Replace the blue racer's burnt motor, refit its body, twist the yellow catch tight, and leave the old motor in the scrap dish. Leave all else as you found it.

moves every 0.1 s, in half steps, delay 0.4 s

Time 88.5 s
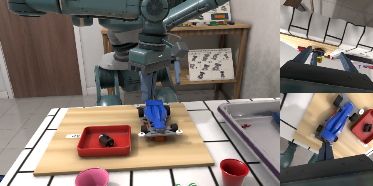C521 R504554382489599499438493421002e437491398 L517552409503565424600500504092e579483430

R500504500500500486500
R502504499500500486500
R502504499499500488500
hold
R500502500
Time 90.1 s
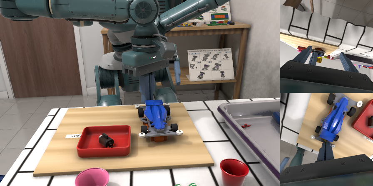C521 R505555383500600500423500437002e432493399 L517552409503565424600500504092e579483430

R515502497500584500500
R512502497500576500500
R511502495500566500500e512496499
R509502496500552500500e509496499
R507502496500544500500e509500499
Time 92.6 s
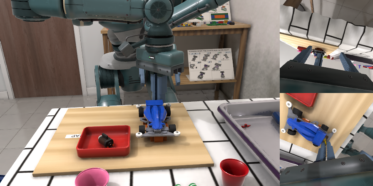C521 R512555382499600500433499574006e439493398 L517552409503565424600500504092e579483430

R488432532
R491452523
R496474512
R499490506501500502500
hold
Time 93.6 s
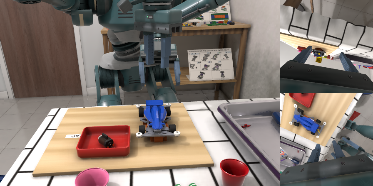C521 R512534391499600500432499574040e438483399 L517552409503565424600500504092e579483430

hold
hold
hold
hold
hold
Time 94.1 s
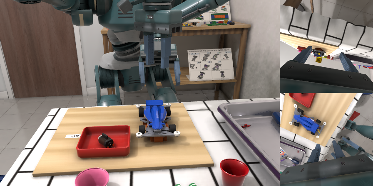C521 R512534391499600501432499574040e438483399 L517552409503565424600500504092e579483430

hold
hold
hold
hold
hold
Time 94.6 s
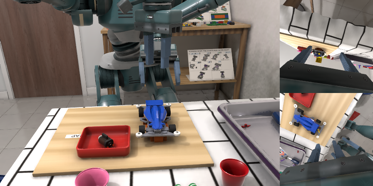C521 R512534391499600501432499574040e438483399 L517552409503565424600500504092e579483430

done
